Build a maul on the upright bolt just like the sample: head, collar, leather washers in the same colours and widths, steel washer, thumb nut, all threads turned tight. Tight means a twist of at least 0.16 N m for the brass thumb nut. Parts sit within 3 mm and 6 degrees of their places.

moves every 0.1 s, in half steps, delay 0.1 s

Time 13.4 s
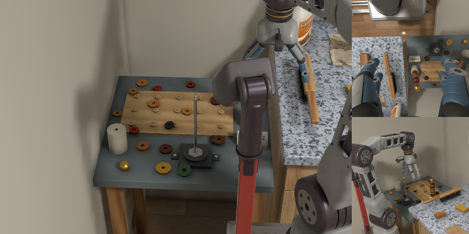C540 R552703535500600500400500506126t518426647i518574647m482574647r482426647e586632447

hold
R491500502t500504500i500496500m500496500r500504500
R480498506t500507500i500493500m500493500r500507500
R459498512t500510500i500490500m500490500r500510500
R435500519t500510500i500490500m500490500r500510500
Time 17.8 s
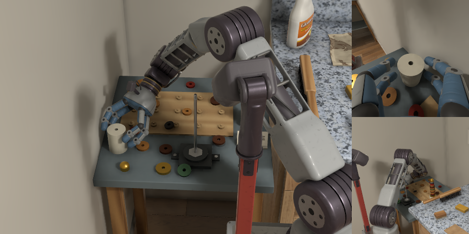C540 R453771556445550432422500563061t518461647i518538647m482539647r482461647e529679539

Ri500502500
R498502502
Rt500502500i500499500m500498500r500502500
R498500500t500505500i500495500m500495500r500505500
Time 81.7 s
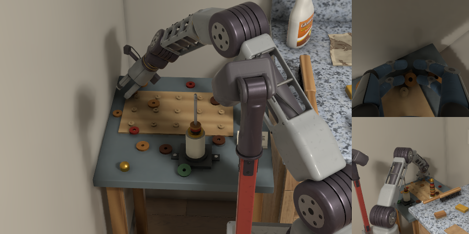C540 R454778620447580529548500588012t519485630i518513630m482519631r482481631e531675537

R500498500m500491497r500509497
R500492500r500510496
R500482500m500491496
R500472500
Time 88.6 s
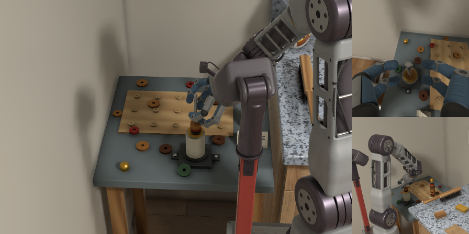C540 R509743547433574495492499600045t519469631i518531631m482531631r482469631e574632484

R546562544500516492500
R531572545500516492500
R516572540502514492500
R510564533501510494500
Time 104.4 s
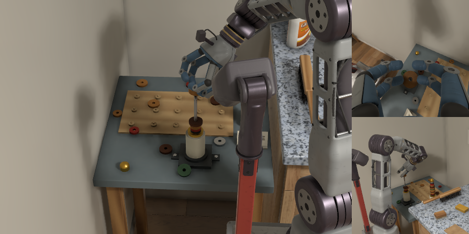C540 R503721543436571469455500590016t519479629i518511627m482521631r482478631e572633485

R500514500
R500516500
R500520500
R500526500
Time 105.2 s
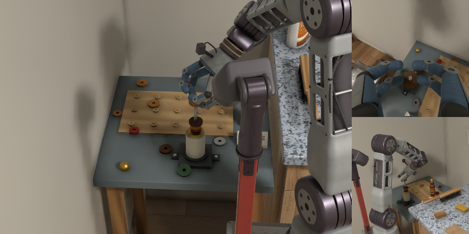C540 R503733543437571469455500590016t519479629i518511627m482521631r482478631e570634492

R500562500
R500540500
R500520500t500497500i500505501m500496497r500505497
R500512500t500493502i500514503m500504499r500497499
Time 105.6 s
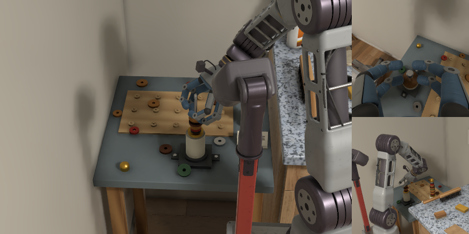C540 R503743543436570469455500590016t519479629i518511627m482521631r482478631e568636497

Rt500490503i500519503m500510500r500491500
R500502500t500491502i500516502m500511500r500490500
Rt500495501m500508501
hold
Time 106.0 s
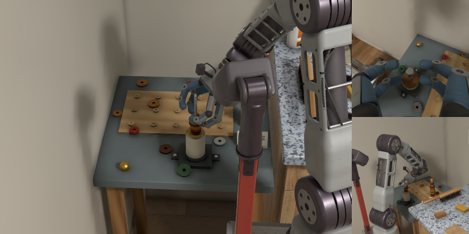C540 R503745543437571469456500590043t519469631i518529630m482530630r482470630e567636498

Ri500502500r500499500
R500496500t500500499
R500490500
R500480500
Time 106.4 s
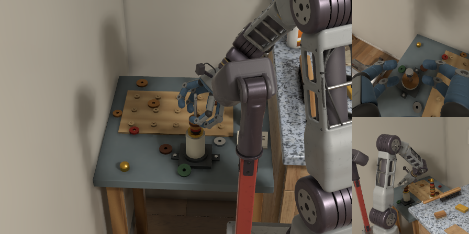C540 R503744543437571469456500590047t519468631i518531630m482532631r482468630e568636497

R500470500
R514458509
R539448527
R553446552
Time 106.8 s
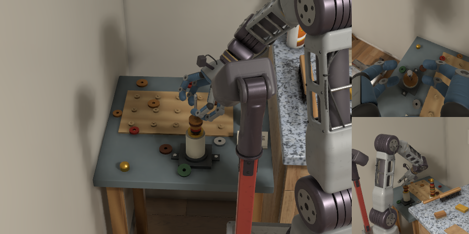C540 R506736546437571469456500590047t519468631i518531630m482532631r482468630e570635493

R546450575
R515474593
R479502600500502500500
R449528598500504500500
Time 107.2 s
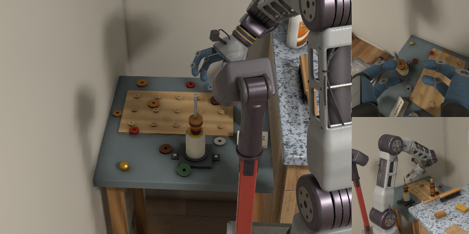C540 R510730563436571469456500590047t519468631i518531630m482532631r482468630e570638503

R434540590500506500500
R427548585500506500500
R426550581500508500500
R428552581502508500500
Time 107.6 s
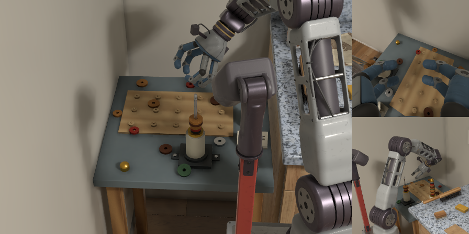C540 R498738578436571470458501591047t519468631i518531630m482532631r482468630e564645517

R428552581502508500500
R428552583502508500500
R430550581500508502500
R431550584500506502500
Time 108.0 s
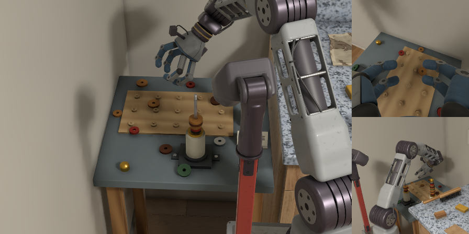C540 R482749597435571474463501593047t519468631i518531630m482532631r482468630e553661535

R435550587502506500500
R435550588502508500500
R438548591502508500500
R445546589500508502500
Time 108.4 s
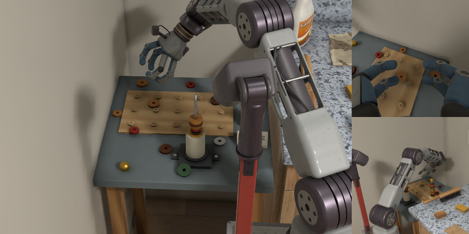C540 R470758613434571476467501594047t519468631i518531630m482532631r482468630e547675545

R452538582502508502500
R464530566
R474518546502506500500
R486510526
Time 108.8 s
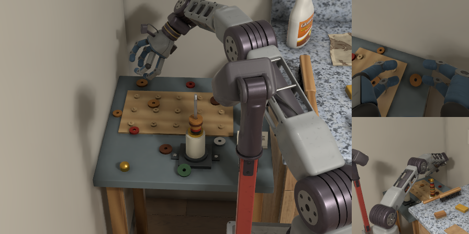C540 R461766629433571479471500596047t519468631i518531630m482532631r482468630e540700557

hold
hold
hold
hold
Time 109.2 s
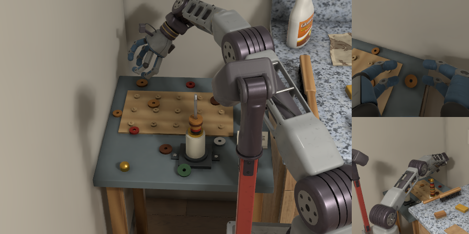C540 R460766630432571480472500596047t519468631i518531630m482532631r482468630e540702558

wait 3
R500514500
R498530500
R498544500
R500546500
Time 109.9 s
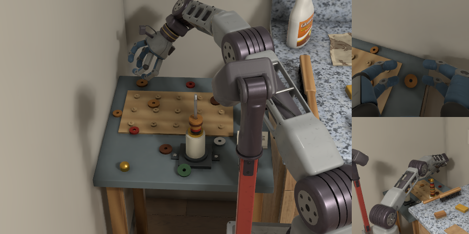C540 R460770630432571480472500596047t519468631i518531630m482532631r482468630e540704558

R500542500
R500532500t500501500i500498500m500498500r500502500
R500520500t500504500i500495500m500495500r500505500
R500512500t500508500i500492500m500491500r500508500
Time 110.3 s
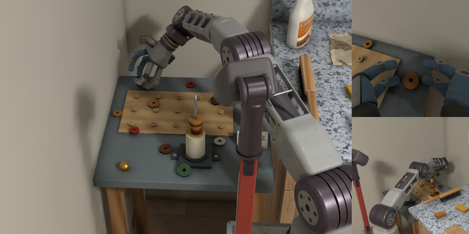C540 R460777630432571480472500596046t519469631i518531630m482531631r482469630e539707559

R500506500t500510500i500489500m500489500r500511500
Rt500511500i500488500m500488500r500512500
Rt500509500i500490500m500495500r500510500
Rt500506500i500495500m500500499r500499500
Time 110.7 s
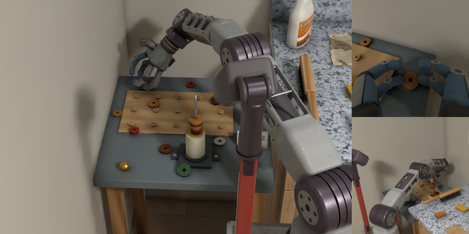C540 R460779630432571480472500596023t519480631i518519631m482522632r482478631e539707559

Rt500494499i500500499m500496498r500503498
Rt500494499i500498498m500492497r500506497
Rt500497498i500495497m500489496r500510496
R500498502
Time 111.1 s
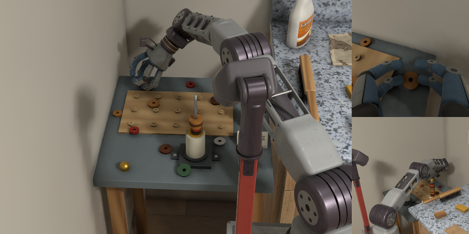C540 R460779630432571480472500596022t519478630i518516629m482522631r482478631e539707559

R500492500
R500484500
R500474500
R504464491r500509496
